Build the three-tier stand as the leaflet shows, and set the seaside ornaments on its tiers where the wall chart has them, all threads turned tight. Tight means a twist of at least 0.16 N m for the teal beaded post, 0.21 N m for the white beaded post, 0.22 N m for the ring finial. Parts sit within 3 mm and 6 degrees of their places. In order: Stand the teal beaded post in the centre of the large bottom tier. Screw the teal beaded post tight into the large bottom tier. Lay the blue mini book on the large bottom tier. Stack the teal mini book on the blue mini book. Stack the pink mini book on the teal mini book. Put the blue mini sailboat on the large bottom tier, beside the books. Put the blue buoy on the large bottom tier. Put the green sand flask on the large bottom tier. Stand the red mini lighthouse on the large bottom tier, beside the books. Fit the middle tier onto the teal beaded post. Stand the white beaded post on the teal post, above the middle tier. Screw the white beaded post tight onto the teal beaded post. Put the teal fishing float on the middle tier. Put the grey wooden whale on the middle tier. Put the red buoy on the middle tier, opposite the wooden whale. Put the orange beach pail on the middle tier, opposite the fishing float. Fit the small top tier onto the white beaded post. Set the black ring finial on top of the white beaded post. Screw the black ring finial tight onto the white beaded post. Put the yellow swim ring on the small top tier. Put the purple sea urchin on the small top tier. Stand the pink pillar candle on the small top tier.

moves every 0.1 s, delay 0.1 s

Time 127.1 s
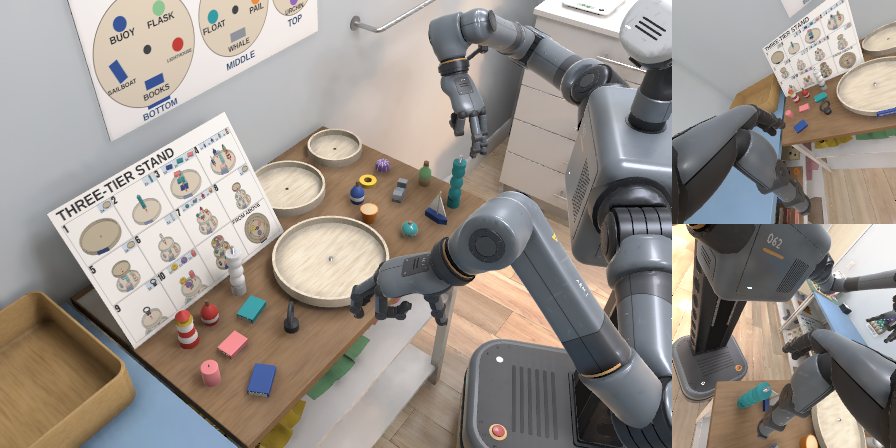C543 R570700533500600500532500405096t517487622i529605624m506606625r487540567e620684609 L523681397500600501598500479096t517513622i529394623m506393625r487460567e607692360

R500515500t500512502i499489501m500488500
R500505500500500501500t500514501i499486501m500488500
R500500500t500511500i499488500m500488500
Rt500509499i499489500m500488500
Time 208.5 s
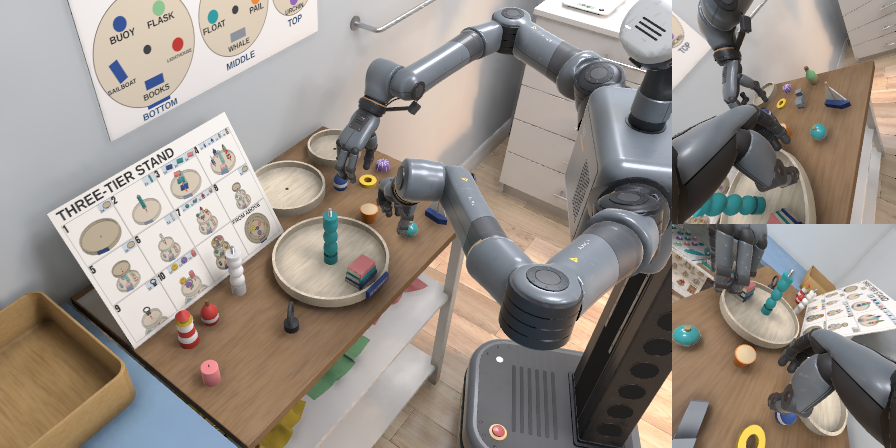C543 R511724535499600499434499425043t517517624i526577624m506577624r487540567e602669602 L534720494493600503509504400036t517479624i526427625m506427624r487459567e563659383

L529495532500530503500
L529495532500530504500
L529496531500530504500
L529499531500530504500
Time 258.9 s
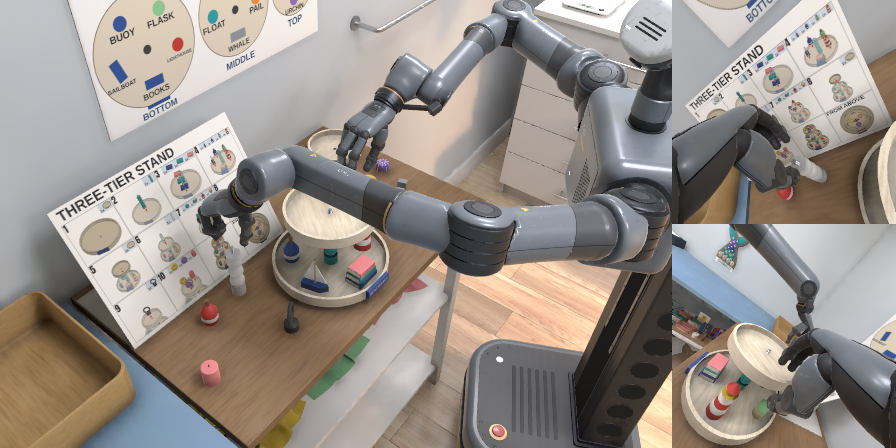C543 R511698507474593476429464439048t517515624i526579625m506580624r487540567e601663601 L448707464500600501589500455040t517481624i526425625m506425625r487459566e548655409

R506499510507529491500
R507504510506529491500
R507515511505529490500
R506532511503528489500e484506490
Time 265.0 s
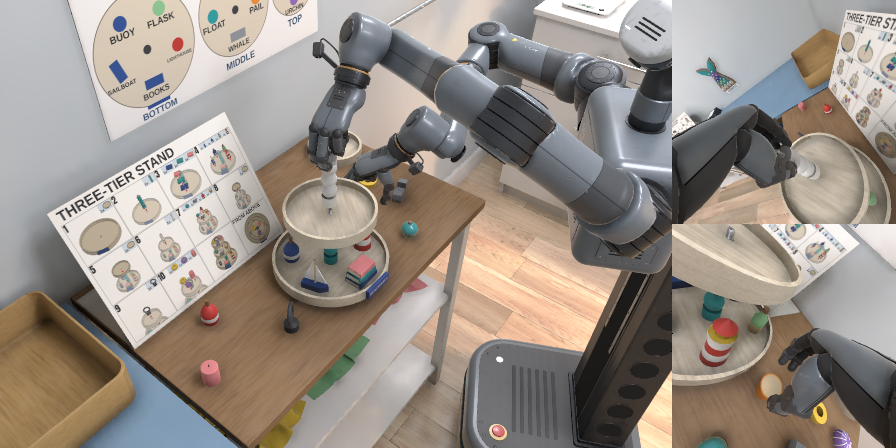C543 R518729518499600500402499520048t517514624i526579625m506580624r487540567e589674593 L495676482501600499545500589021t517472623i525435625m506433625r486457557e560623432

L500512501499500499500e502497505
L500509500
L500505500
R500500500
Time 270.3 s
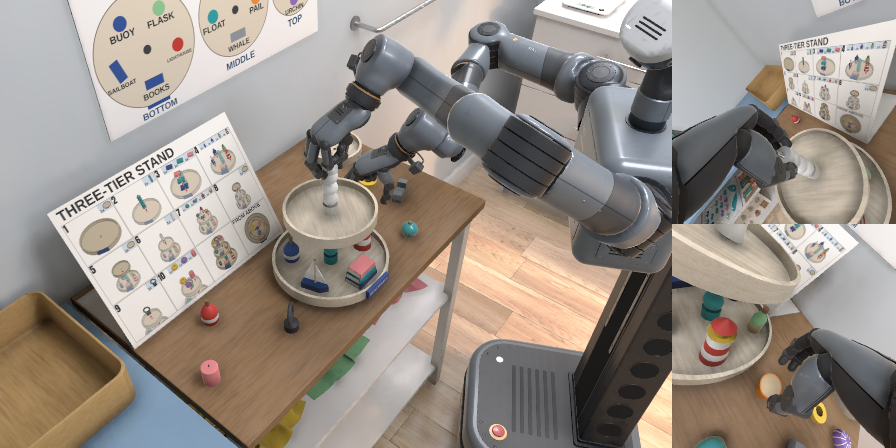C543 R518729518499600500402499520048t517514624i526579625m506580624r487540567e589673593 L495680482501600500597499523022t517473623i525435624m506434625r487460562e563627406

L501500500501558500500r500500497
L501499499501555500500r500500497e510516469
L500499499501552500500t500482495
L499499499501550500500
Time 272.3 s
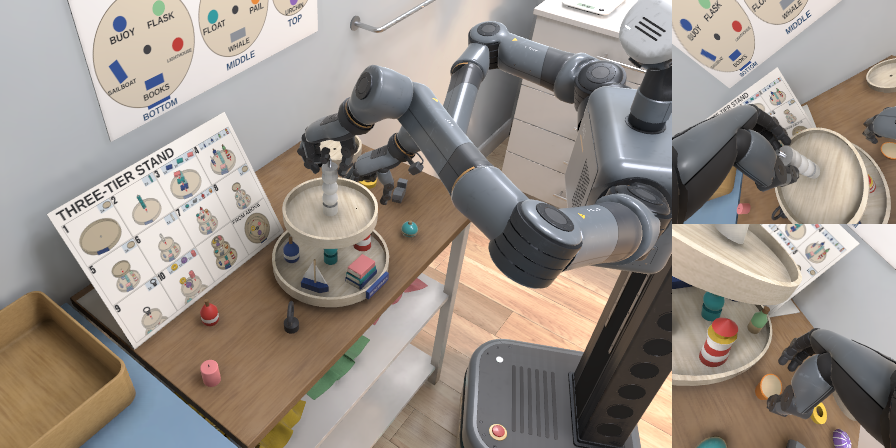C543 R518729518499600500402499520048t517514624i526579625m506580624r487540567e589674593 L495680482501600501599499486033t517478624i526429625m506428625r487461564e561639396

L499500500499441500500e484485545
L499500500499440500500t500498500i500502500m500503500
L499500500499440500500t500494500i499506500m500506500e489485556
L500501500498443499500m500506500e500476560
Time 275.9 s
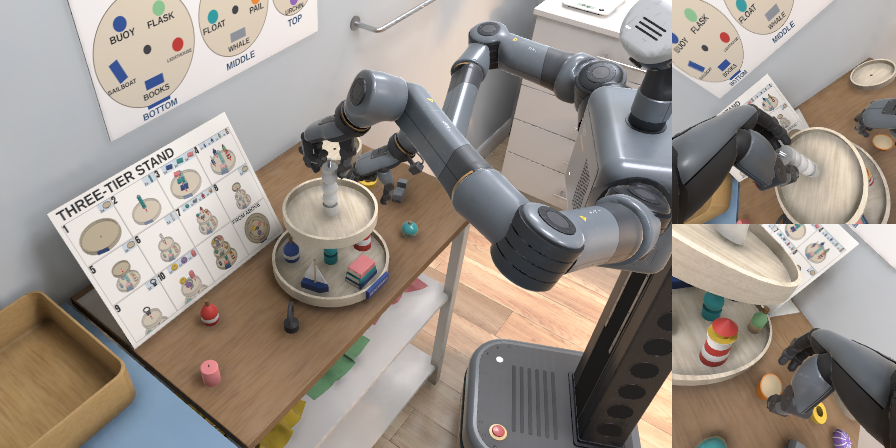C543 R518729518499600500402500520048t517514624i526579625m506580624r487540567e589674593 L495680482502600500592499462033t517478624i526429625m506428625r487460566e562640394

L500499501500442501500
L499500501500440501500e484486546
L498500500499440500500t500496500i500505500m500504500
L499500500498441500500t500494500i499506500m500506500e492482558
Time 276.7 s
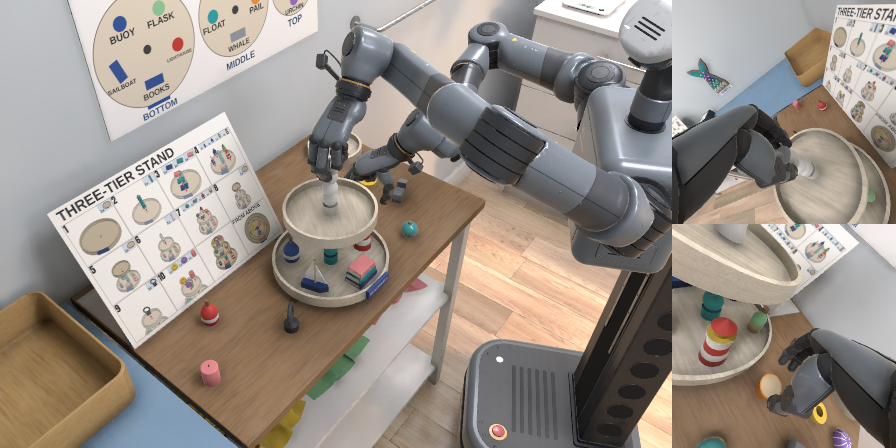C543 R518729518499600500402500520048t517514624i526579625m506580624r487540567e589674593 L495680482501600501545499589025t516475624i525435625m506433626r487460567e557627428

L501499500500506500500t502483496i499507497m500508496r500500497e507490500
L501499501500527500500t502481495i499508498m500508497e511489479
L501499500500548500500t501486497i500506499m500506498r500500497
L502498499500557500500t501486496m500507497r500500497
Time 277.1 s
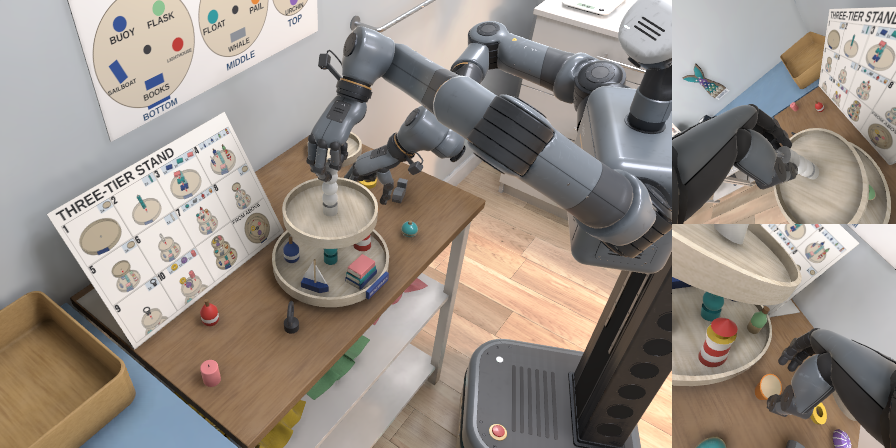C543 R518729518499600500402500520048t517514624i526579625m506580624r487540567e589674593 L495680482501600500568499573022t517473623i525436625m506434625r487460564e560624419

L501499499501559500500t501484496i499508498m500508497r500500497
L501499500501559500500t500482495i499509497m500509496r500500497
L501499500501558500500t500481495r500500497
L501499499501556500500e511516466
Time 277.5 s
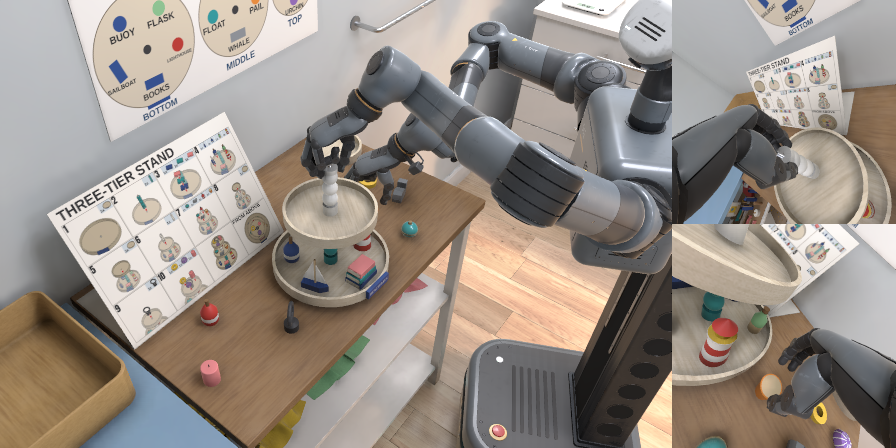C543 R518729518499600500402499520048t517514624i526579625m506580624r487540567e589674593 L496680483501600500600499494022t517473623i525436625m506434625r487460560e565631398

L500499499501553500500r500499498
L500498499501551500500
L499498499501549500500e489527493
L499498499501550500500r500499499e478538501
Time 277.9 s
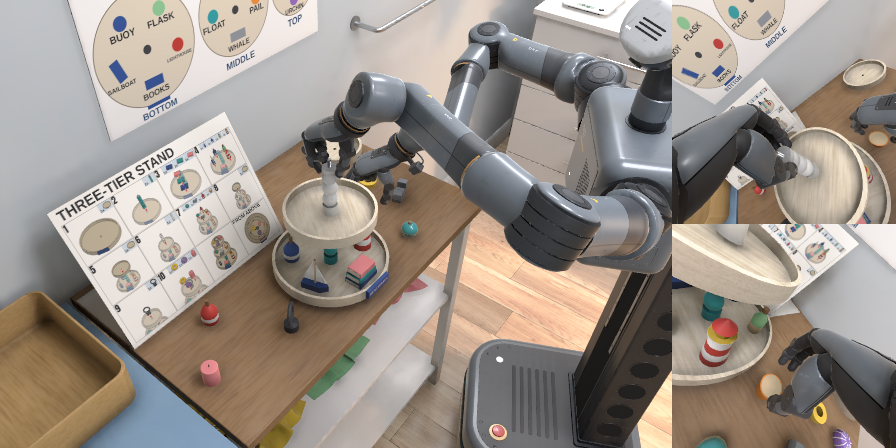C543 R518729518499600500402499520048t517514624i526579625m506580624r487540567e589674593 L496680482500600500566499425022t517473624i525436625m506434625r487459558e564639392

L499498498501553499500e473536513
L499498499501547499500t500489497i500506498m500506498
L499498500501526500500t500498500i500501500m500501500r500501500
L499498500501508500500t500501500i500499500m500499500r500501501
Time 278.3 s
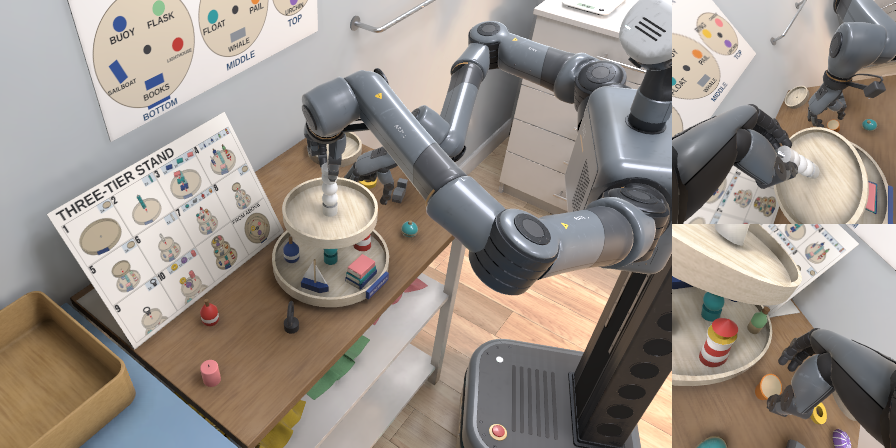C543 R518729518499600500402499520048t517514624i526579625m506580624r487540567e589674593 L496680482500600500503500400022t518474624i525435625m506434625r487458557e556649397

Lt499501500i500499500m500498500
L500499500500491499500t499501500i500498500m500498500
L499500500500471499500t499502500i500498500m500497500
L500500500500454499500t500504500i500496500m500497500
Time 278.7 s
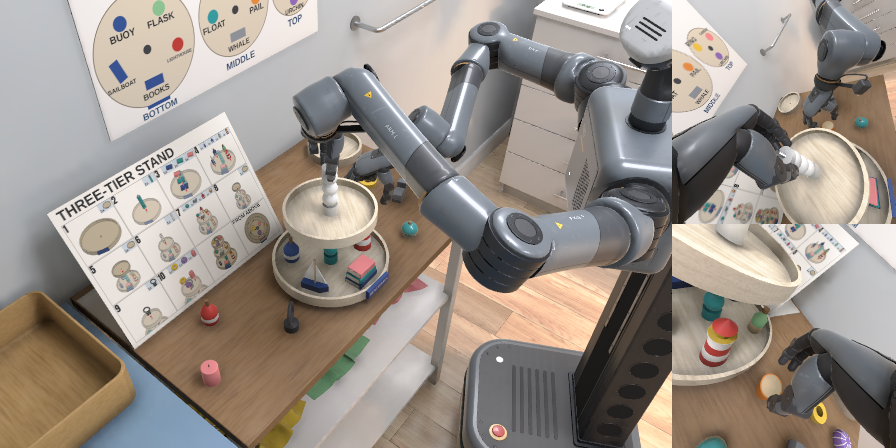C543 R517729518499600500402500520048t517514624i526579625m506580624r487540567e589674593 L495680482500600501512501401027t517476624i525433625m506432625r487459558e558648394

L501500501500449500500e519482485
L501500501500449501500t500501500r500500501
L500500502500448500500r500501504
L500500502500446500500t500499500r500501506
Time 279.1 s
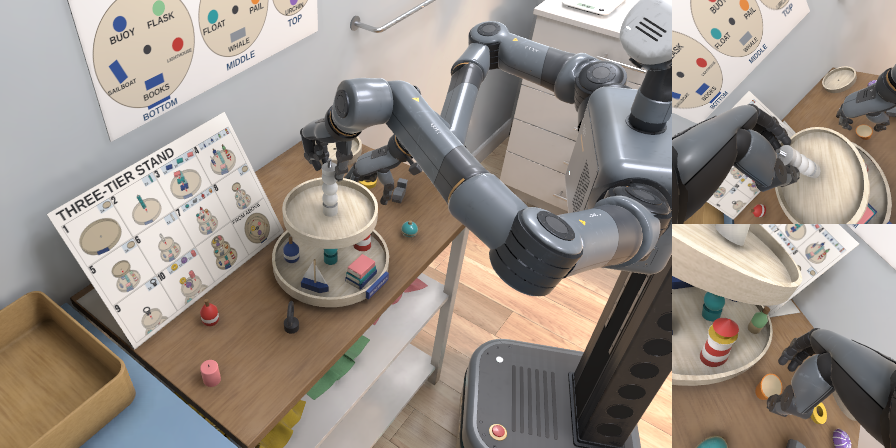C543 R518729518499600500402499520048t517514624i526579625m506580624r487540567e589674593 L496680482501600501583499444033t517479624i526429625m506429625r487459559e563642391

L499501501500445501500r500501506
L499500500500442501500r500500504e487485533
L499500500499441500500r500500503
L499499501499441500500t500498500i500502500m500501500
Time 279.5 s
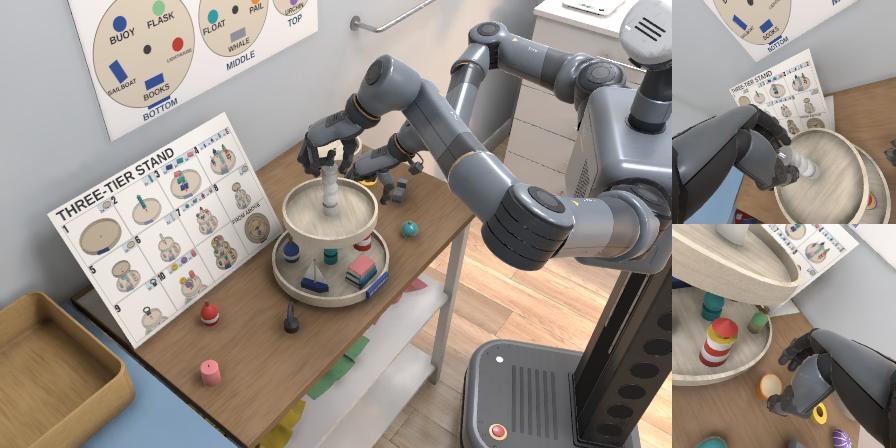C543 R518729518499600500402499520048t517514624i526579625m506580624r487540567e589674593 L495680482501600502597498525033t517478624i526429625m506429625r487460566e558636404

L499500501499441500500t500494500i499506500m500506500e487487554
L500501500498441500500t500494500e498476561
L501500499498456500500t500499500i499506500m500506500e506475550
L501498500498479500500i499506499m500501499e507485527
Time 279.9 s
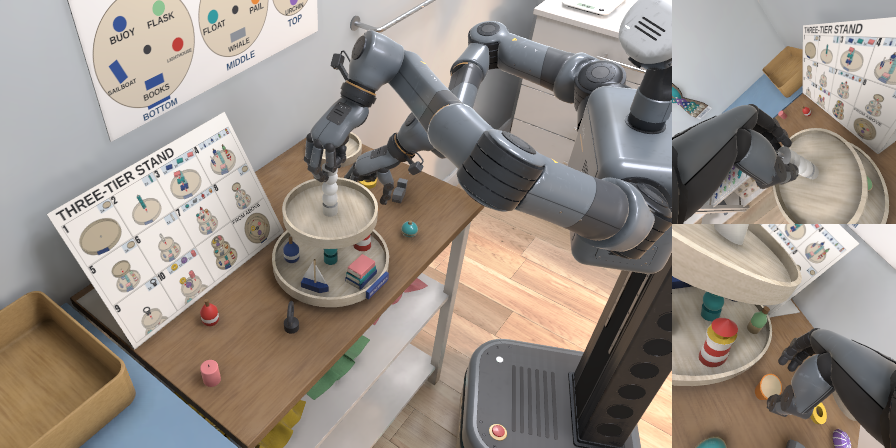C543 R518729518499600500402500520048t517514624i526579625m506580624r487540567e589674593 L495680482500600501549499587025t517475624i525435625m506433626r487460566e556628426

L501499499499495500500t500494498i500503499m500504498
Lt501486497i500505498m500507497r500500498e504493504
L502499500500516500500t501481495i499507498m500509497r500500497e510488491
L502499501500539500500t501483496i500506498m500507497r500500497
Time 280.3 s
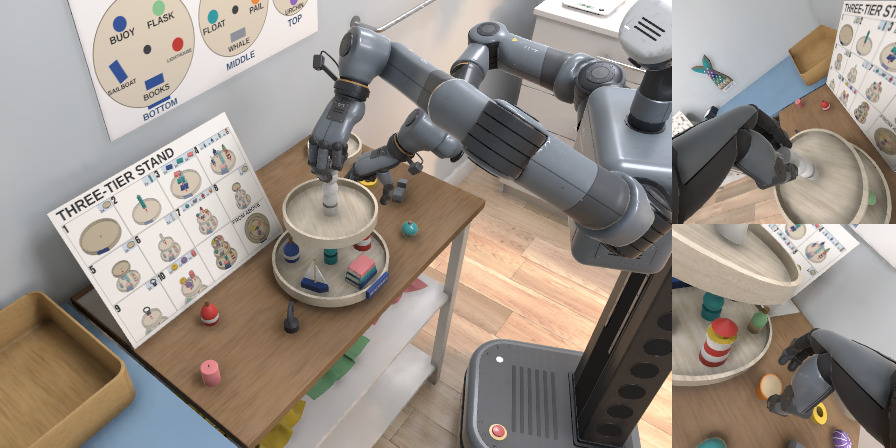C543 R517729518499600500402500520048t517514624i526579625m506580624r487540567e589674593 L495680482500600501548499588022t517474624i525437625m506434625r487460565e559624427

L502499500500554500500t501483496i499507498m500509497r500500497
L501499499500559500500t501482495i499508497m500510496r500500497
L501499499500560500500t501481494i499509497m500511496r500500497
L501499499501560500500m500510496r500500497e513517451
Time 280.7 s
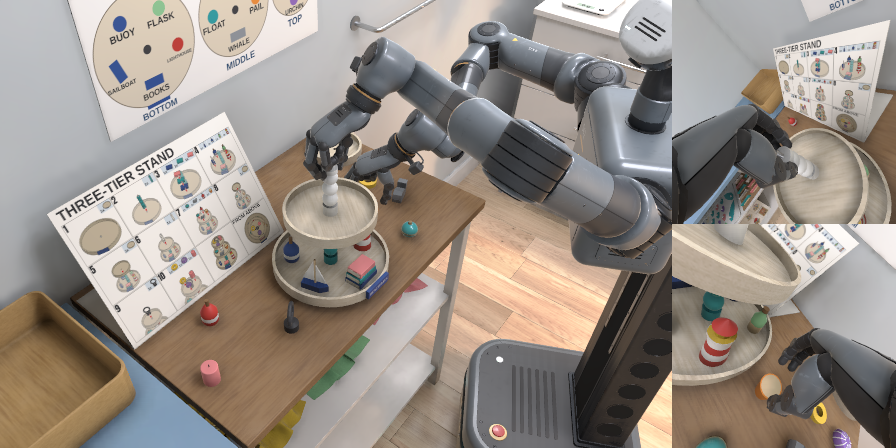C543 R518729518499600500402499520048t517514624i526579625m506580624r487540567e589674593 L495680483501600500599499516021t518473624i525437624m506434625r487460561e563628405

L501498499501557500500
L501498498501554500500r500499498
L500498498501552500500
L500498499501551501500e495520490
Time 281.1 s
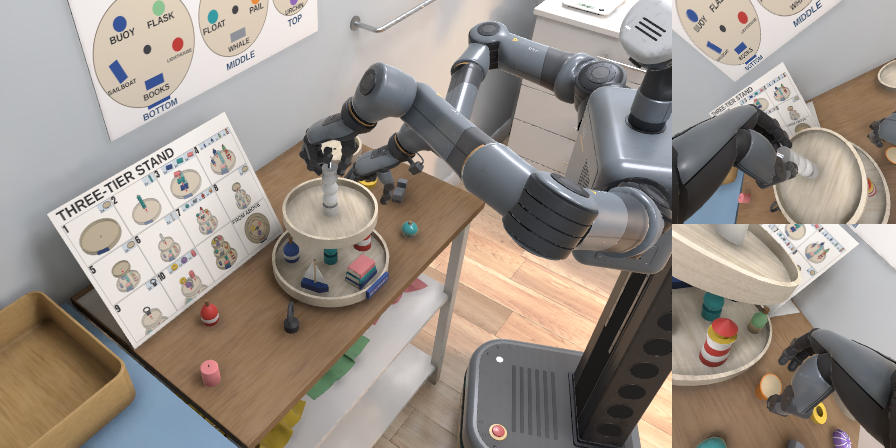C543 R518729518499600500402499520048t517514624i526579625m506580624r487540567e589674593 L496680483501600500585499447021t518473624i525436624m506434625r487459558e566635392

L499498499501550501500t500481495r500499498e484531497
L499498498501552500500e475538507
L498498498501554499500t500484496i499507498m500509497r500499499
L498498499501538500500t500493498i500503499m500504499r500500501
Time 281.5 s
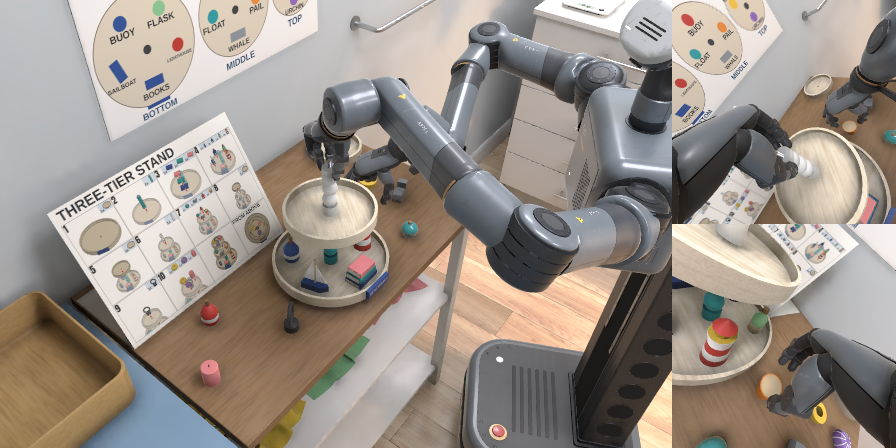C543 R518729518499600500402499520048t517514624i526579625m506580624r487540567e589674593 L496680482500600500524500403021t518473624i525436624m506434625r487458557e557648395

L498498500501516500500t500501500i500500499m500499500r500501501
Li500499500r500501501
Lt499501500i500498500m500498500
Lt499501499i500498500m500498499
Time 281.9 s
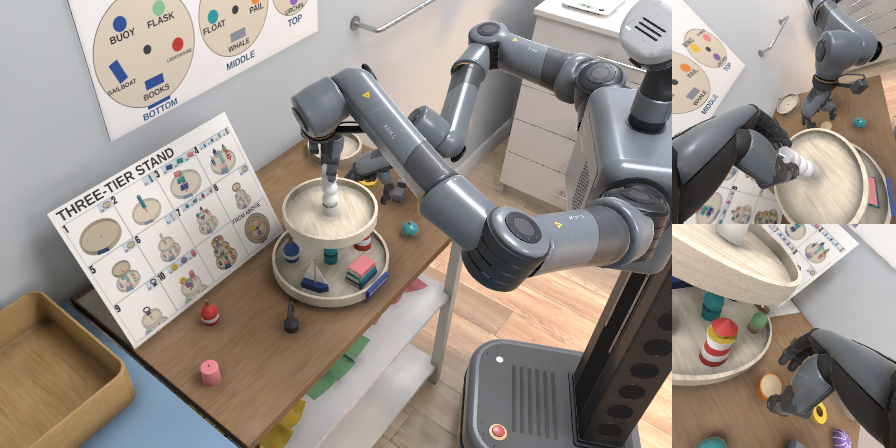C543 R518729518499600500402499520048t517514624i526579625m506580624r487540567e589674593 L496680482500600501501501400026t518476624i525434625m506433625r487459558e555650398

R500500501500501499500 L500500501t499503500i500497500m500496500
Lt500504500i500497500
R500500500500500500500 Lt500502500
R500500499 L500500499i500498500r500500503
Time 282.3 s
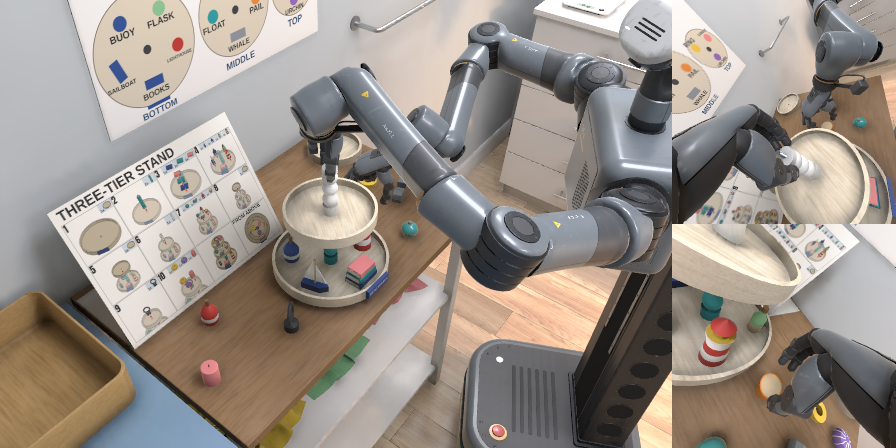C543 R518729518500600500402500520048t517514624i526579625m506580624r487540567e589674593 L496680482500600501501501400032t518479624i526431625m506429625r487459558e555650398

L500500499500498500500t499499500r500501505
L500500500500481500500r500501506
L500500500499461500500r500500505
L501499500500450501500r500500504
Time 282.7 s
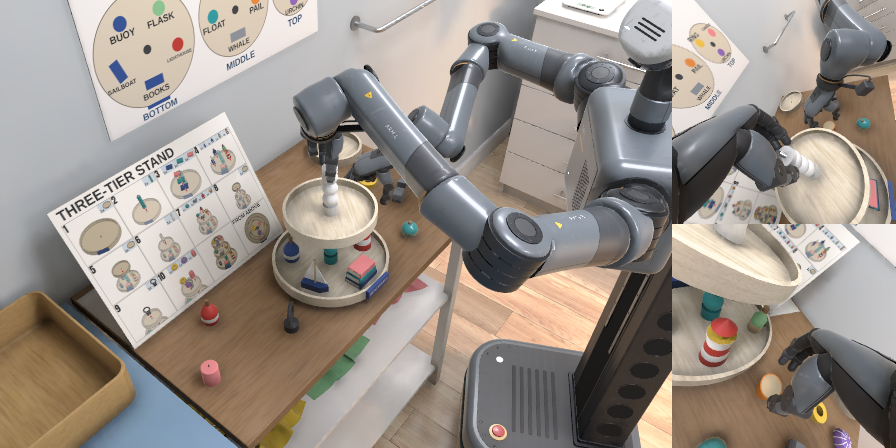C543 R517729518500600500402500520048t517514624i526579625m506580624r487540567e589674592 L495680482501600500520500402033t517478624i526429625m506429625r487460563e559648393

L502499501501448501500e517483487
L501499501501448500500
L499500501500448500500
L499501501499446501500
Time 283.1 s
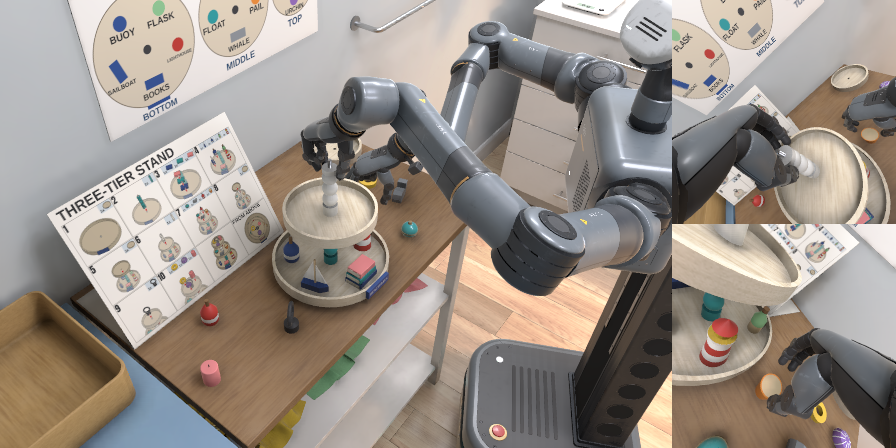C543 R518729518500600500402500520048t517514624i526579625m506580624r487540567e589674592 L496680482502600501588499452033t517478624i526429625m506429625r487460566e563642392

L499500501499444501500e489484529
L499499501500442501500
L499498501499441501500
L499499500499440501500t500496500i500503500m500504500e484489552
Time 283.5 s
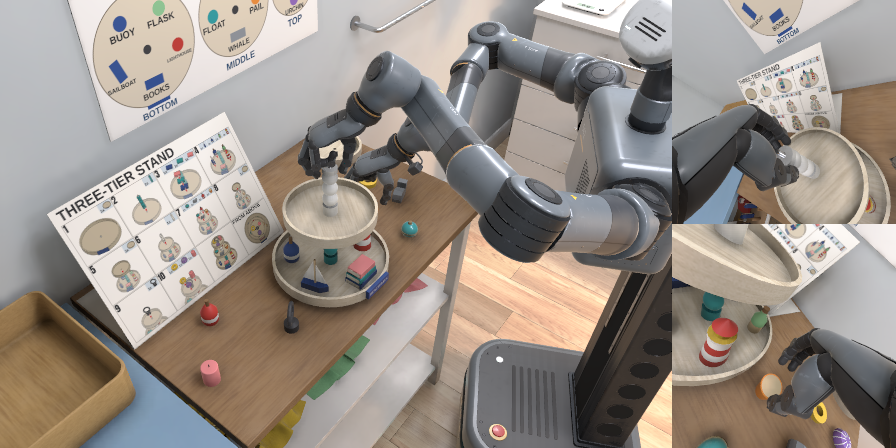C543 R518729518500600500402500520048t517514624i526579625m506580624r487540567e589674592 L495680482501600502597498525033t517478624i526429625m506429625r487460566e557636407

L499500500499440500500t500494500i500505500m500506500e493481558
L500500500498447500500m500506500e503474558
L501498500498468500500t500500499i500505500m500506500e508479538
Li500505500m500501499
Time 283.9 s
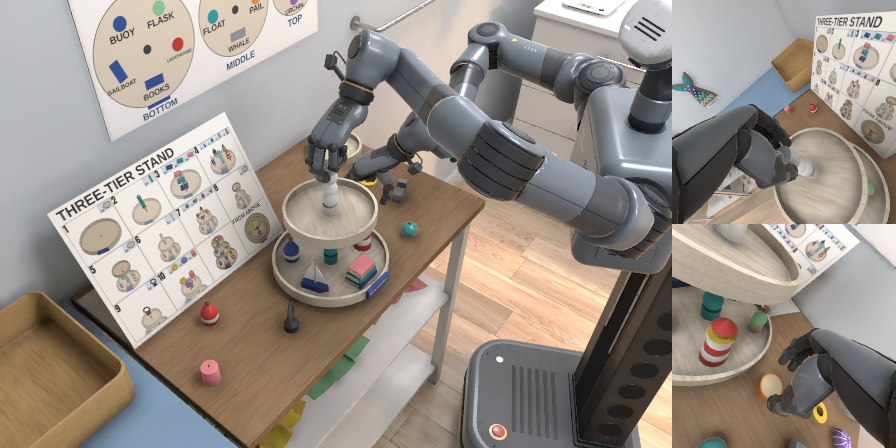C543 R518729518500600500402500520048t517514624i526579625m506580624r487540567e589673592 L495681482501600501549499587025t516475624i525434625m506433626r487460566e556628427

Lt501495499i500501499m500504498e504494505
L500499500500506500500t501487498i500503499m500507497r500500498e507490500
L501499501500527500500t502481496i500505498m500508497r500500497e511489480
L501499501500548500500t501485497m500507498r500500497
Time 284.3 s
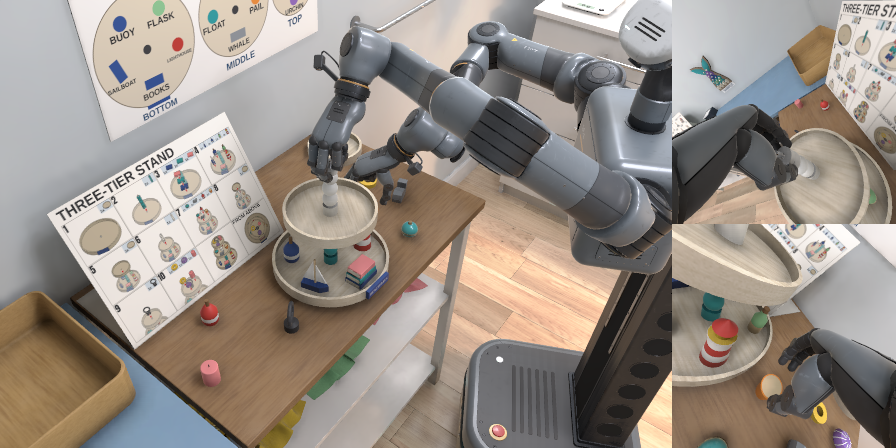C543 R518729518500600500402500520048t517514624i526579625m506580624r487540567e589674592 L495680482501600501553499585023t517474624i525435624m506434625r487460565e559624425

L501499499501557500500m500508497r500500497
L501499499501559500500t501485496i499507498m500509497r500500497
L501499500501559501500t501483495i499508498m500510496r500500497
L501499500501558501500t500482495r500500497
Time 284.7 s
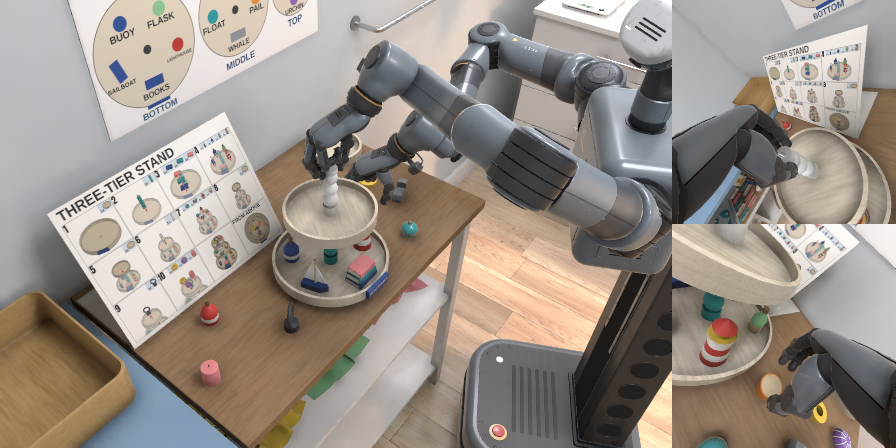C543 R518729518500600500402500520048t517514624i526579625m506580624r487540567e589674592 L495680482501600500599499516022t517473624i525435624m506434625r487460561e564629402

L501499499501555500500e510516467
L500499499501552500500m500510496r500499498
L499499499501550500500
L499499499501550500500e488527494
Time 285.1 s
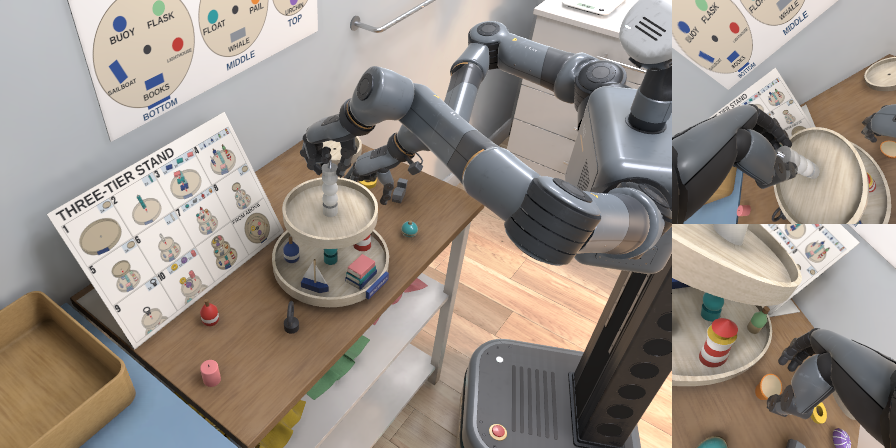C543 R518729518500600500402500520048t517514624i526579625m506580624r487540567e589673592 L496680482500600500579500439022t517473624i525435624m506434625r487459558e566636392

L499499499500551500500r500499499e477539502
L499499499500553499500
L499499499501546498500t500489497i500505499m500506498
L499499500501526499500t500498500i500501500m500501500r500501500
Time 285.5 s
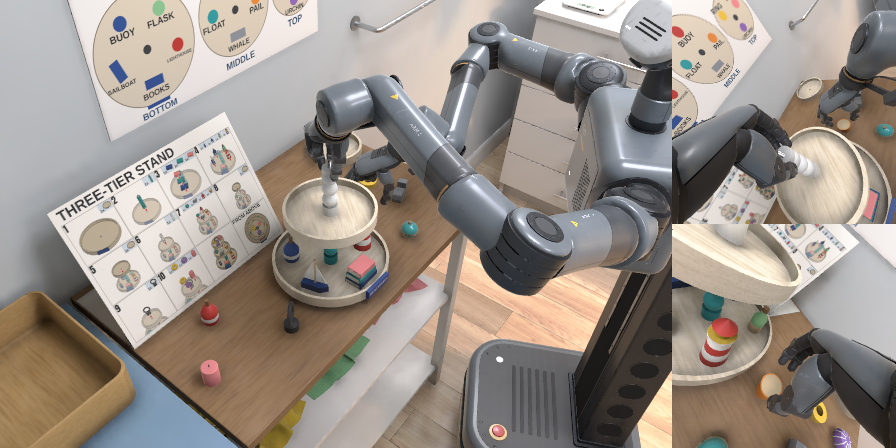C543 R518729518500600500402500520048t517514624i526579625m506580624r487540567e589674592 L496680482500600500515500401022t517473624i525435624m506434625r487458557e557648396

Lt500501500i500499500m500499500r500501501
Lt499501500i500499500m500498500
L499499500500491499500t499501500i500498500m500498500
L499500501500471499500t499502500i500498500m500497500
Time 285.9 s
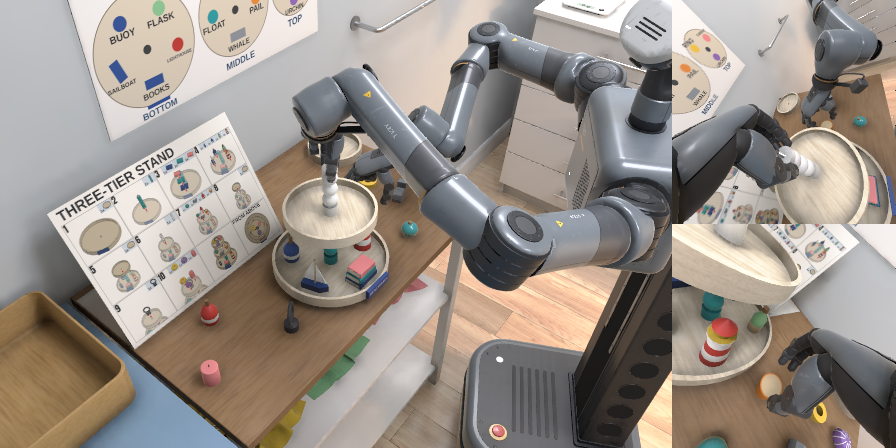C543 R518729518500600500402500520048t517514624i526579625m506580624r487540567e589674592 L496680482500600501502501400026t517475624i525433625m506432625r487459558e556649396

L500500501500454499500t500503500i500496500m500497500
L502499500500448500500t500503499
L502499501500448501500t500501500r500500502
L500501502501448501500r500501505
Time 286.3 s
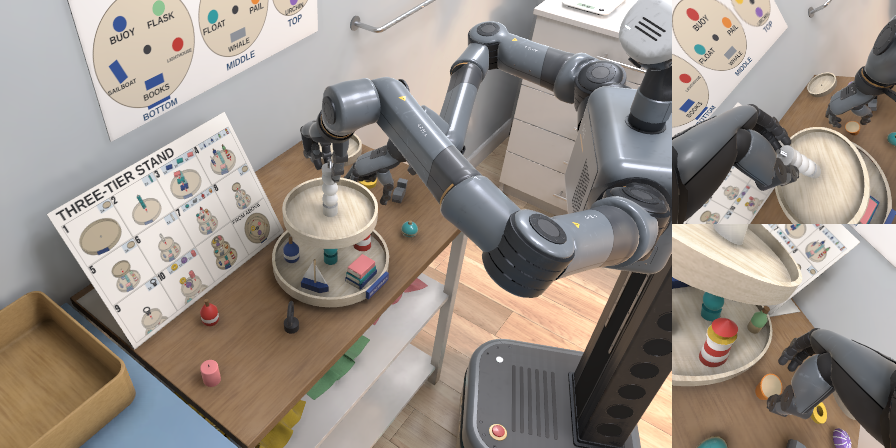C543 R518729518500600500402500520048t517514624i526579625m506580624r487540567e589674592 L496680482501600500563499423033t517479624i526429625m506429625r487459558e563643390

L499501502501447500500t500499500r500501506e498486512
L499501501500445500500r500500505
L499500500499442500500r500500503
L499500500499440500500r500500502e484485544
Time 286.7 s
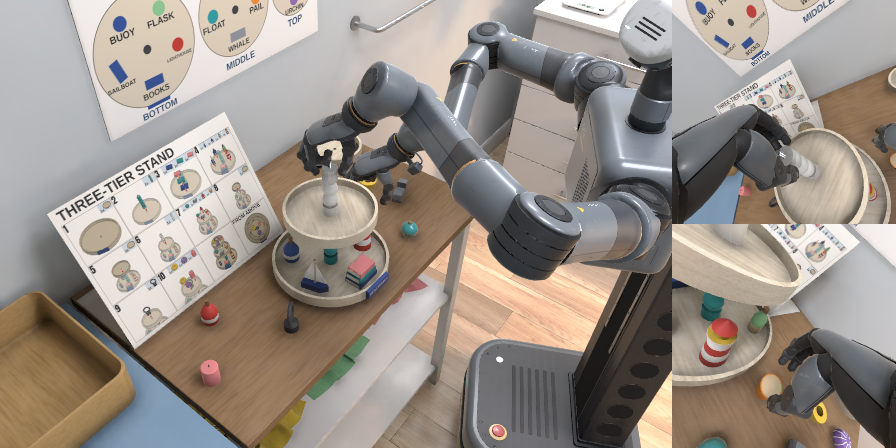C543 R518729518500600500402500520048t517514624i526579625m506580624r487540567e589673592 L496680482501600501600499492032t517478624i526429625m506429625r487460565e559638399

L499500500499440500500t500499500i500501500m500502499
L499500500499441500500t500495500i499506500m500506499r500500501e487488554
L500501500498441500500e497478561
L501500500498456500500t499500500i499506500m500505500e506475551
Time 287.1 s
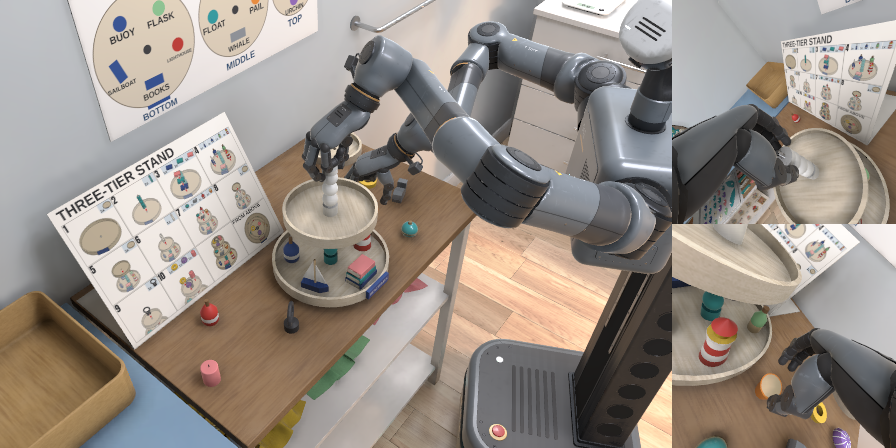C543 R518729518500600500402500520048t517514624i526579625m506580624r487540567e589674592 L495681482501600502569497572027t517476624i525432625m506433624r487460566e555631422

L501498500498480501500t500501500i499506500m500499500
L501499499499495500500t500498500i500502500m500501500e505492510
Lt501491498i500504498m500505498r500500499
L501499500500515500500t502484496i499507497m500508497r500500497e509489491
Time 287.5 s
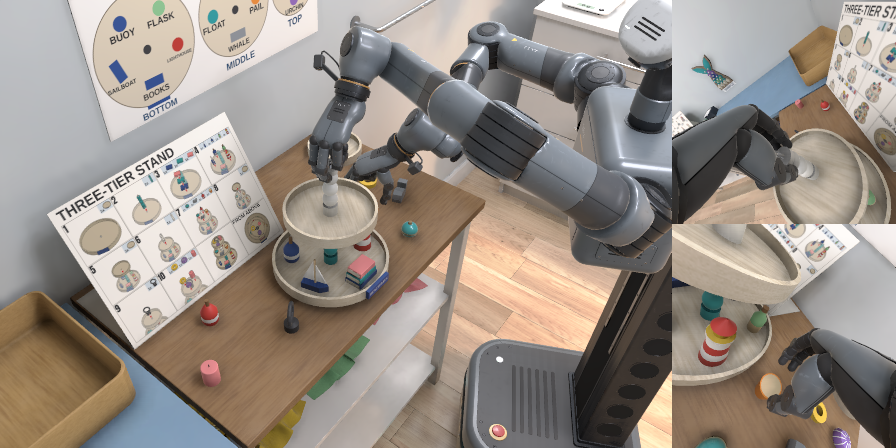C543 R518729518500600500402500520048t517514624i526579625m506580624r487540567e589674592 L495680482500600501545499589025t516476624i525436625m506433625r487460567e557626429

L501499501500539500500t501486497m500506498
L502499500500554500500r500500497
L502499499500559500500t501486497i499508498m500507498r500500497
L501499499500559500500t501484495m500508497r500500497
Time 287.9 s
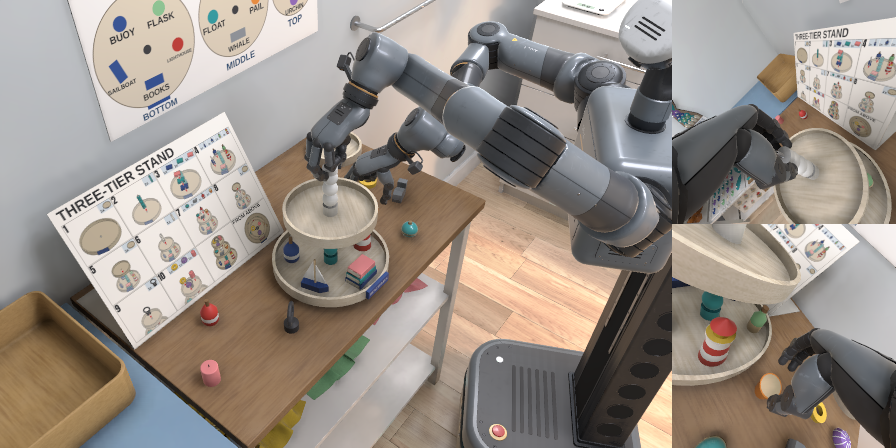C543 R518729518500600500402500520048t517514624i526579625m506580624r487540567e589674592 L495681482501600500588499548022t517474624i525436625m506434624r487460563e562626410

L501499500501559500500t501482495i499509497m500508497r500500497e513517452
L501499499501557500500r500500497
L501499499501554500500
L500499499501551500500t500483495r500499498
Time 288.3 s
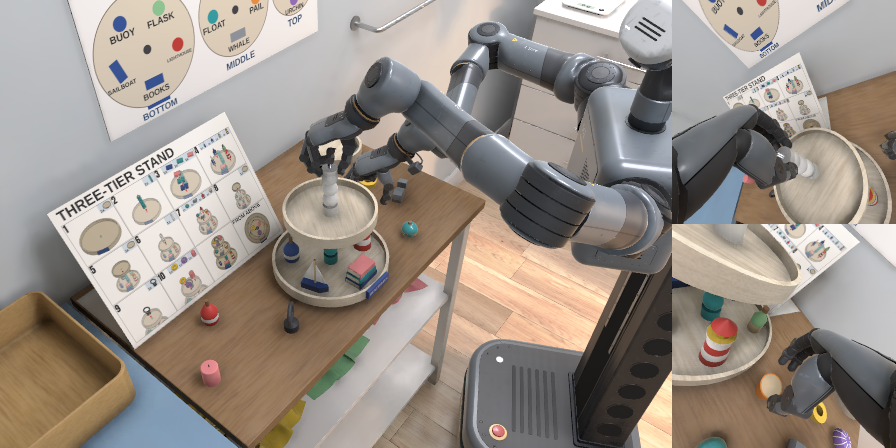C543 R518729518500600500402500520048t517514624i526579625m506580624r487540567e589674592 L496680483501600500593499463022t517473623i525436625m506434624r487460559e566633394

L500499499501550500500e494520490
L499498499501549500500e483531498
L499498498500551499500r500499499e475537508
L499499498500553499500t500485496i499508498m500507497
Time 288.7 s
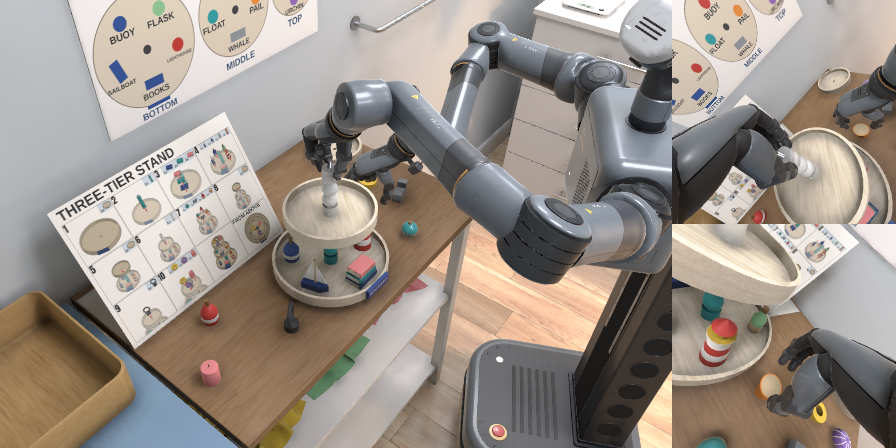C543 R518729518500600500402500520048t517514624i526579625m506580624r487540567e589674592 L496680482499600500534500406022t517473623i525436624m506434624r487459557e560645393

L499499499501537499500t500494499i500503499m500503499
L499498500501515499500t500501500i500500499m500499500r500501501
Li500499500
Lt499501500i500499500m500498500
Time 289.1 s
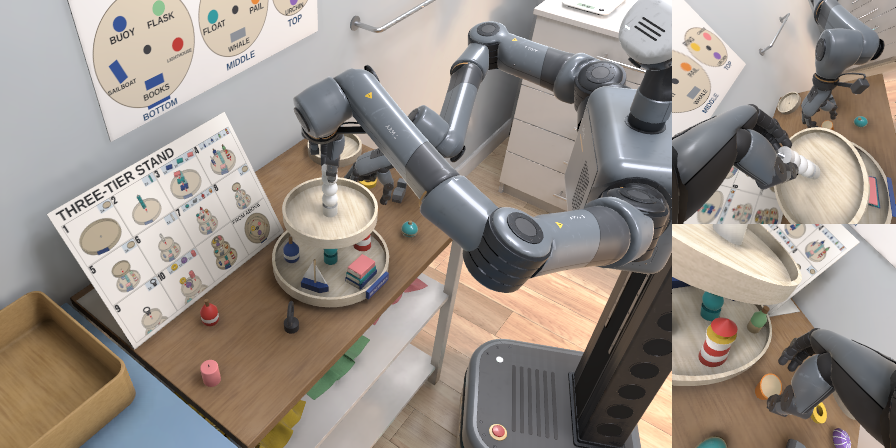C543 R518729518500600500402500520048t517514624i526579625m506580624r487540567e589674592 L496680482499600501501501400025t518475624i525435624m506434625r487459557e556649397

L499500500500500499500t499502500i500498500m500498500
Lt499503500i500497500m500497500
Lt500503500i500497500m500497500
Lt500501500i500497500r500500501
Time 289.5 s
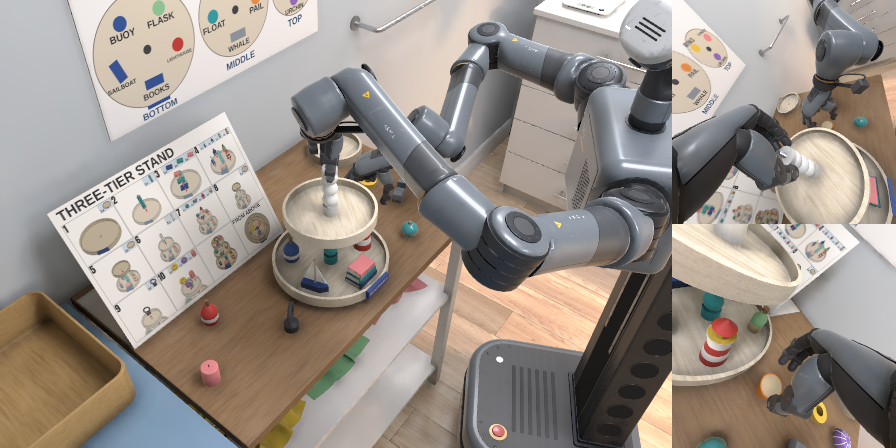C543 R518729518500600500402500520048t517514624i526579625m506580624r487540567e589674592 L495680482500600501501501400032t517479624i526431625m506430625r487459558e555650397

Lr500501504
L501500500t500499500r500501506
Li500499500r500500506
Lr500500504
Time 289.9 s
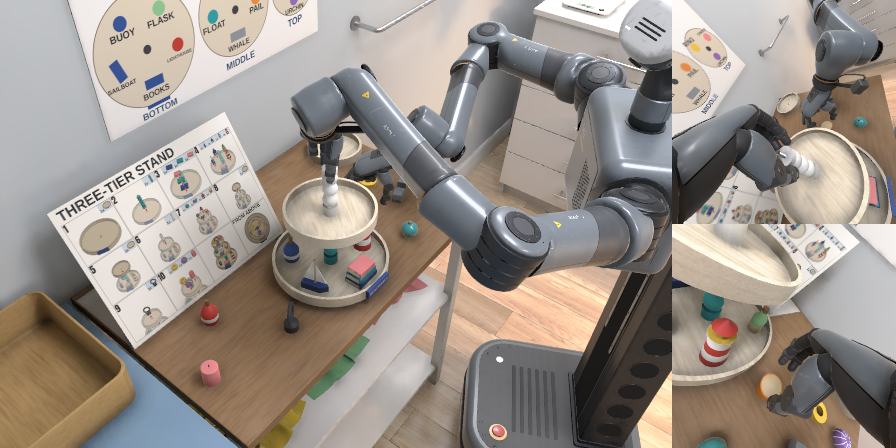C543 R518729518500600500402500520048t517514624i526579625m506580624r487540567e589674592 L496680482500600501501501400032t517478624i526430625m506429625r487460564e555650397

Lr500500503
hold
L500500500500499500500
L500500500500482500500
L500500500500460500500
